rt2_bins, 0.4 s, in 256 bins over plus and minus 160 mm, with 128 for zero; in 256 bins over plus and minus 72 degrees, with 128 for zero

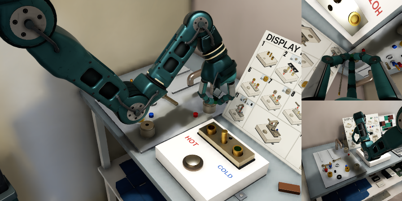R 518 -133 116, 16 12 -98, -13 99 10, 12, tips 0 -14 152, 12 7 152, -13 8 152. Base. Camera -131 -602 693, 52 61 -59, 74 -67 -4

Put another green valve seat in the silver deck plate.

0 88 101 128 125 131 155 255 128 128 128 128 128 128 128 128 128 128 128 128
